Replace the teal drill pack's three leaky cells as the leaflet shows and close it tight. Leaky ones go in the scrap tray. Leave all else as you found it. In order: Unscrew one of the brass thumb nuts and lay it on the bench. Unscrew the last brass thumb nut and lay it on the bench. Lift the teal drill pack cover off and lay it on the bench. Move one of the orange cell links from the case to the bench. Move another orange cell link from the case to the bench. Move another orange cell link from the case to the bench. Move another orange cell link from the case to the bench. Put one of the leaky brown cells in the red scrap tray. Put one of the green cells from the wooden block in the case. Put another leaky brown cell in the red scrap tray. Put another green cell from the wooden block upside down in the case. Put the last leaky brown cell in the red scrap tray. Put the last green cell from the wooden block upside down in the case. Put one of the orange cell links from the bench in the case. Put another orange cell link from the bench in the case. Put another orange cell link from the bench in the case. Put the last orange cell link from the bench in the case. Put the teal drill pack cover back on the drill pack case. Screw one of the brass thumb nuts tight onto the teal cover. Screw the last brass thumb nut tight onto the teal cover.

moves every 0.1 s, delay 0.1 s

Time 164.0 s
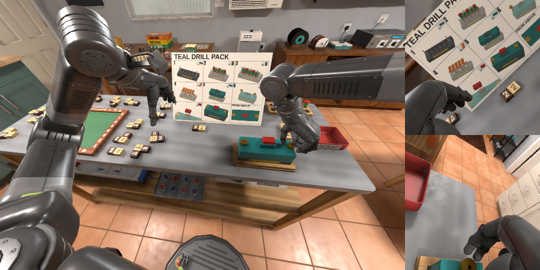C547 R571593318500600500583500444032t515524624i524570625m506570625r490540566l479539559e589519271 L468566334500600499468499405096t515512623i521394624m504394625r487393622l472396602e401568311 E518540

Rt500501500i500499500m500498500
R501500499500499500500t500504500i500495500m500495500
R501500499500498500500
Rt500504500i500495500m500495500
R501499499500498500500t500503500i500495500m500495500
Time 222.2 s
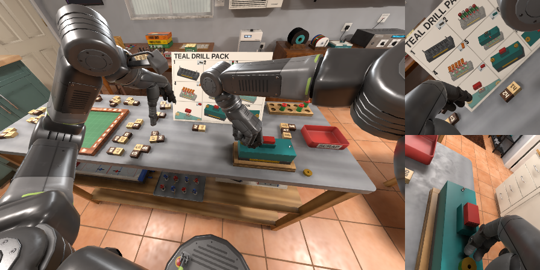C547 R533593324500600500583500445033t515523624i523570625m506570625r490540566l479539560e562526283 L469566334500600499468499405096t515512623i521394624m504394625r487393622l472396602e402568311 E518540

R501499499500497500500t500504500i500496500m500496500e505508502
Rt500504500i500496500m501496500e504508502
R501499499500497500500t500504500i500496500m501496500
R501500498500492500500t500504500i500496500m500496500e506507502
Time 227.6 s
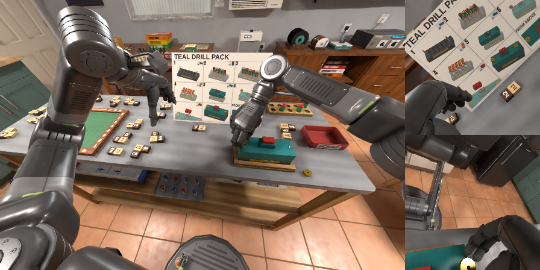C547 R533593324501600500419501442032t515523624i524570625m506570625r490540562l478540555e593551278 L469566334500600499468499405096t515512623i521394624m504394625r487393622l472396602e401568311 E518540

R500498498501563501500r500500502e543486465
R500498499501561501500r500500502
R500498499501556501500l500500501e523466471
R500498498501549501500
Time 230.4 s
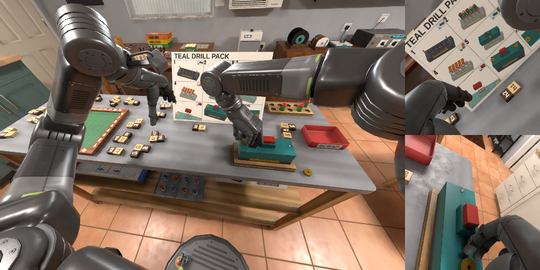C547 R533592324500600500583500444032t515523624i524570625m506570625r490540566l479539559e562526283 L469565334500600499468499405096t515512623i521394624m504394625r487393622l472396602e402568311 E518540

R500500498500499500500t500505500i500495500
R500499499500498500500t500505500i500495500m500496500e502506502
R500499499500497500500t500504500i500495500m500496500e504509503
R501499499t500504500i500495500m500496500e504509503
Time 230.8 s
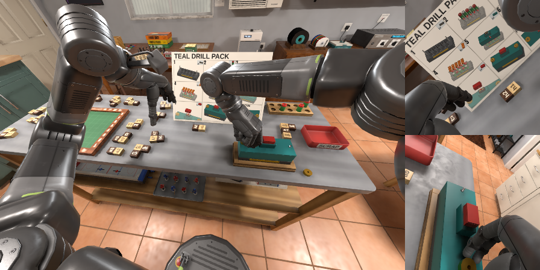C547 R533593324500600500584500446023t515528624i524565625m506566625r490540566l479539559e563528283 L469566334500600499468499405096t515512623i521394624m504394625r487393622l472396602e402568311 E518540

R501499498500498500500t500504500i500499500m500496500e504507502
R501500499500495500500t500499500m500496501e504507502
R501499499500489500500t500503499i499497499m500499500e506505501
R501500499500479500500t500509497i499493498m500497498r500500498l500500499e509507500
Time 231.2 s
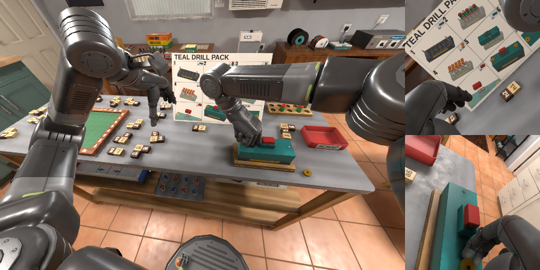C547 R533593324500600500586500449019t515529625i524564626m506563626r490540566l479539559e565530284 L469566335500600499468499405096t515512623i521394624m504394625r487393622l472396602e402568311 E518540

R500499499500466500500t501516496i499491498m500495497r500500497l501500497e515504499 Le502501501
R500499499500455500500t500513497i499493498m500496498e515487492
R500498499501448500500r500500497l501501497e515468484
R501499499501447500500t501512496i498492498m500494498r500500497e517467482
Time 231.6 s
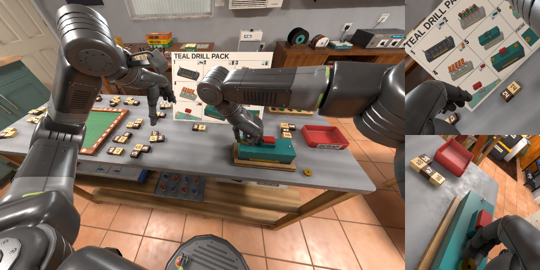C547 R533593324500600500599500485016t515531624i524563626m506562625r490540563l479539557e569530283 L469565334500600499468499405096t515512623i521394624m504394625r487393622l472396602e402568311 E518540

R501499499500447500500t501515495i499491497l500500498
R501499499499448500500t501516495m500493497r500500497l500500498
R501499499500447500500l500500498
R501499499500447500500r500501497l500501498
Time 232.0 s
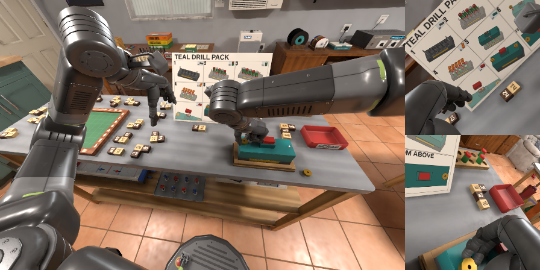C547 R533593324500600500586500551016t515531624i524562625m506562625r490540560l479540554e579521277 L469566335500600499468499405096t515512623i521394624m504394625r487393622l472396602e402569311 E518540

R500499499500448500500t502516495i498492498l500501498
R500499499500448500500
R500499499500447501500r500501498l500501498e545514476
R500499499500447501500
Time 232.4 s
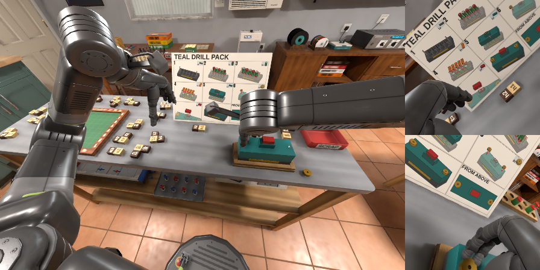C547 R533593324501600500526500597016t515531624i524562625m506562625r490541557l478541552e599525267 L468566335500600499468499405096t515512623i521394624m504394625r487393622l472396602e401569311 E518540

R500499499500448501500
R500499499501449500500r499502499e528518482
R500499499501451500500
R500499499501453500500
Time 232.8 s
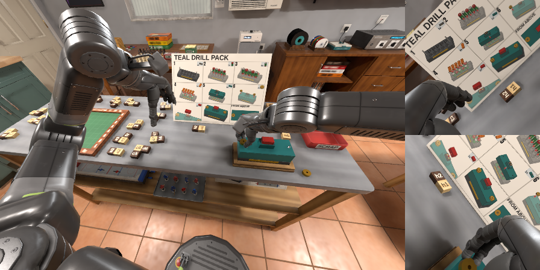C547 R533594324500600500460500592016t515531624i524562626m506562625r490543556l478542551e610532260 L468566335500600499468499405096t515512623i521394624m504394625r487393622l472396602e401569311 E518540

R500499499500456501500e509523500
R500499499500457501500
R500499499500455500500e497527512
R499499499500452500500
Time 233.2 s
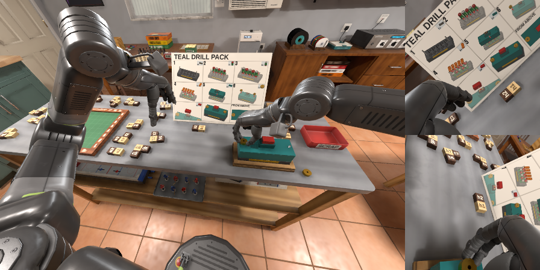C547 R533592324500600500417500556016t515531624i524562626m506562625r489543555l478542550e612540261 L468565334500600499468499405096t515512623i521394624m504394625r487393622l472396602e401568311 E518540

R499499498501448500500
R499499498501447500500
R500499498500446500500e468516529
R500499498500446499500
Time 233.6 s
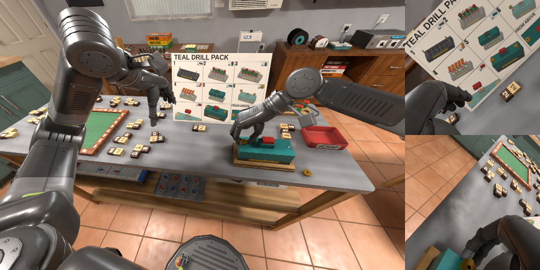C547 R533593324500600501400500502016t516531624i524562626m506562624r489543555l478542550e607549268 L468566335500600499468499405096t515512623i521394624m504394625r487393622l472396602e401569311 E518540

R500499498500446499500
R500499498500446499500e452501529
R500499498500451499500
R500499498500460499500
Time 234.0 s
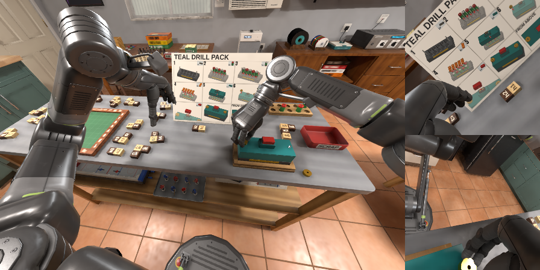C547 R533593324499600500421500438016t516531624i524562626m506561624r489543555l478542550e592552279 L468566334500600499468499405096t515512623i521394624m504394625r487393622l472396602e401569311 E518540

R500499498500472499500
R500499498500485499500
hold
hold
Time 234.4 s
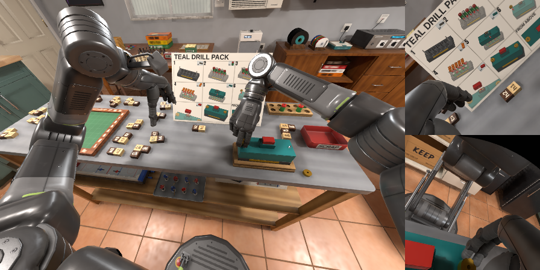C547 R533593324499600500452499412016t517531624i524562626m506561624r489543555l478542550e582551283 L468566334500600499468499405096t515512623i521394624m504394625r487393622l472396602e401568311 E518540

hold
R501499498500501499500t499509498i499495499m500497499
R501499498500502499500t500501500i500499500m500499500
Rt500499500i500501500m500501500
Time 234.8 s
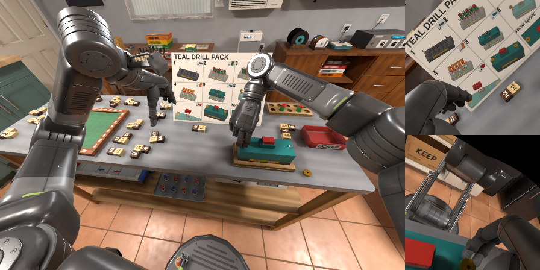C547 R533593324499600500452499412017t517530625i524562626m506561625r489543555l478542550e582551284 L468566334500600499468499405096t515512623i521394624m504394625r487393622l472396602e401568311 E518540

R501500498501502499500t500499500i500502500m500502500
R501500499501502499500t500499500i500503500m500503500
R501500499500504499500t500498500i500503500m500503500
R501499499500511500500t499494499i500507499m500506500r500499502l500499501e508497497
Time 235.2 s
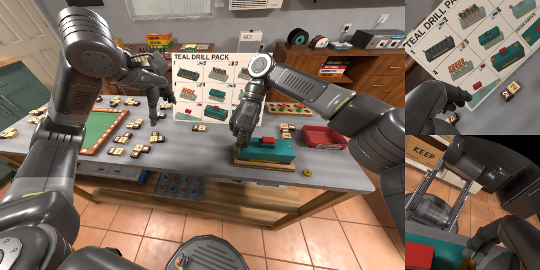C547 R533593324500600500450500413022t517528625i524565626m506564625r489543555l478542550e583551283 L468566334500600499468499405096t515512623i521394624m504394625r487393622l472396602e402569311 E518540

R501499499500521500500r500498506l501498505
R502498499501536500500t499497500i499504500m500504501r500499504l500498504
R501499498500550500500i499501500r501497504l501499506e544501476
R501499498500559500500m500501500r501498504
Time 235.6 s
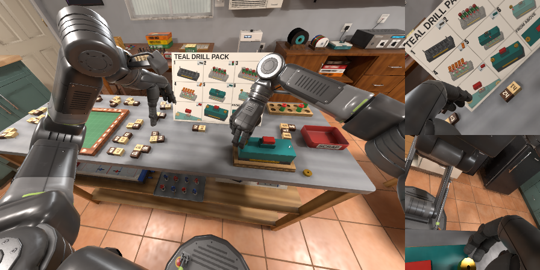C547 R533593324501600500419501441033t516522624i524571625m506570625r490541561l478540555e593551278 L469566334500600499468499405096t515512623i521394624m504394625r487393622l472396602e402568311 E518540

R501499498500562501500l501499504e548491466
R501498499501562501500r500500502l500500502
R501498499501562501500r500500502l500500501
R500498498501555501500e522467472
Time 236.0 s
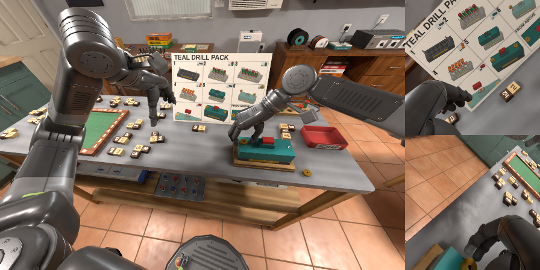C547 R533593324501600500400501507033t516523625i523571625m506570625r491540564l479539559e606548269 L468566335500600499468499405096t515512623i521394624m504394625r487393622l472396602e401569311 E518540

R500499498501549501500
R500498499501545501500r499501501
R500499499501543501500e493458489
R500498499500542501500
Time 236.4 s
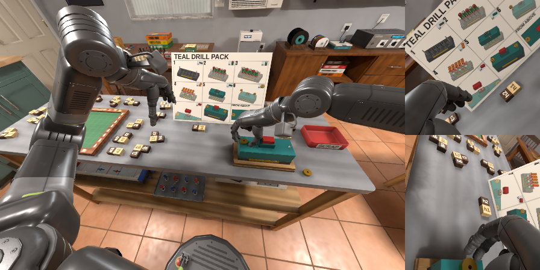C547 R533593324500600500424500565033t516523625i523571625m506570625r490540566l479539559e611535260 L468566335500600499468499405096t515512623i521394624m504394625r487393622l472396602e401568311 E518540

R500499498500543500500e487475501
R500499499500546500500e488500512
R500499499500550500500e485510520
R500498500500555500500
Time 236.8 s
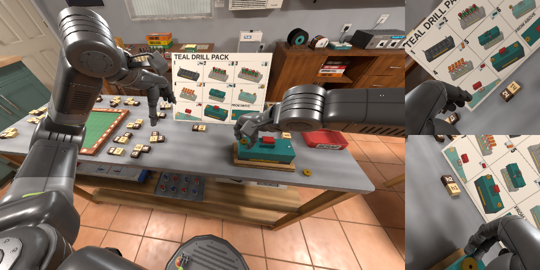C547 R533593324500600500471500596033t516523625i523571625m506570625r490540566l478539559e607526260 L468566335500600499468499405096t515512623i521394624m504394625r487393622l472396602e402569311 E518540

R500498499500559500500
R499498499501561500500e450485529
R500499499500562499500
R500499499500563499500e444491526
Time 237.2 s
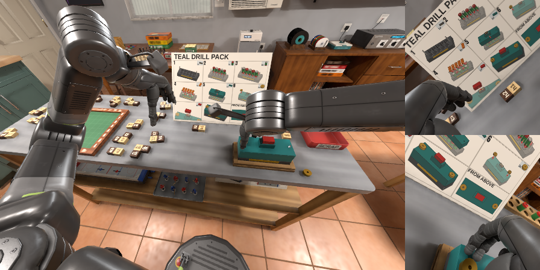C547 R533593324499600501544500590033t516523625i523571625m506570625r490540566l478539559e595525269 L468566335500600499468499405096t515512623i521394624m504394625r487393622l472396602e401569311 E518540

R501500498499563500500e446497523
R501499498499563500500
R501499498499562500500
R500499498499562500500e468526520
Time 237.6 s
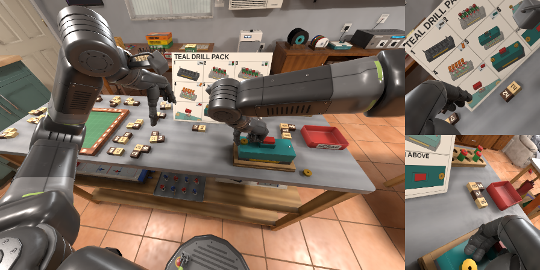C547 R533593324499600501595500530033t516523625i523571625m506570625r490540566l478539559e577523278 L469566335500600499468499405096t515512623i521394624m504394625r487393622l472396602e402568311 E518540

R500499498499562500500
R500500498499553500500e481520511
R500500498499540500500e478496502
R500499498500524500500e480485498
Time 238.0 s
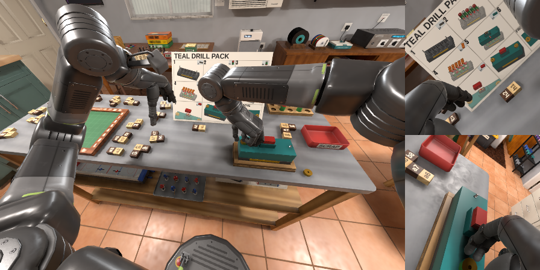C547 R533593324500600500591500458033t516523625i523571625m506570625r490540566l478539559e567531284 L469566334500600499468499405096t515512623i521394624m504394625r487393622l472396602e402568311 E518540

hold
hold
hold
hold
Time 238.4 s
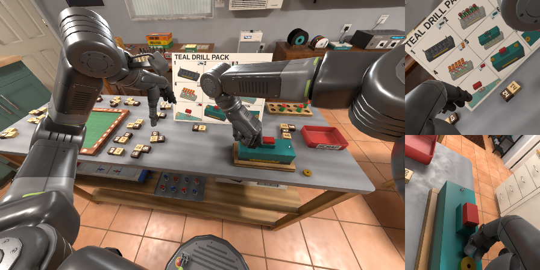C547 R533593324500600500583500445033t516523625i523571625m506570625r490540566l478539559e563527283 L469566335500600499468499405096t515512623i521394624m504394625r487393622l472396602e402568311 E518540

hold
Rt499503499m500499500
R501499498500499500500t499506499i500496500m500496500e501503501
R501499499500498500500t500505500e503505501
R501499499500497500500i500496500m500496500e503508503
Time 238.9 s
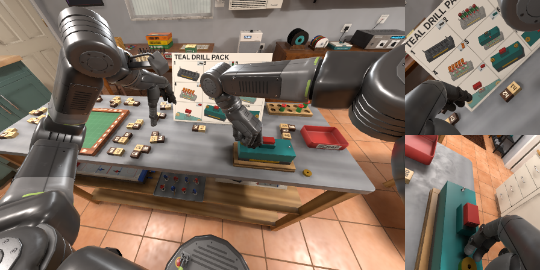C547 R533593324500600500584500445029t515525624i523570625m506569625r490540566l478539559e563527283 L469566334500600499468499405096t515512623i521394624m504394625r487393622l472396602e402568311 E518540

Rt500503500i500496500m500496500e504509503
R501499498500497500500t500504500i500496500m500496500
R501500498500492500500t500504500i500496500m500495500e505506502
R501500499500483500500t500500499i500501500m500499500e507507500
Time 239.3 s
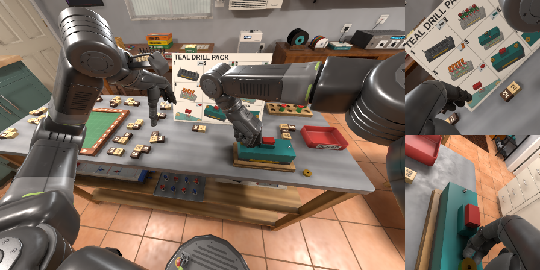C547 R533593324500600500586500449020t515529624i524564625m506564625r490540566l478539559e565530284 L469566335500600499468499405096t515512623i521394624m504394625r487393622l472396602e402569311 E518540

R500500499500469500500t500507498i500498499m500498499r500500499e514507499
R500499499501457500500t501513496i499495498m500495497r500500497l501500497e516495495
R500499499501449500500t500514496i499494498m500494497e513473487
R501499499501447500500i499494498m500493497r500500497e517466482
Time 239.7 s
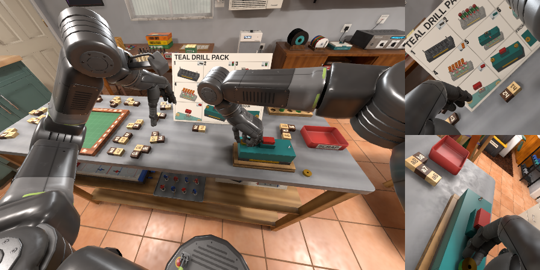C547 R533593324500600500598500480018t516531624i524564625m506563625r490540565l479539559e569531284 L469566335500600499468499405096t515512623i521394624m504394625r487393622l472396602e402568311 E518540

R501498499500447500500t500514496i499494499r500500497l501500498
R501499499500448500500l500500498
R501498499500447500500r500500497l500500498
R501498499500448500500i499494498r500501497l500500498
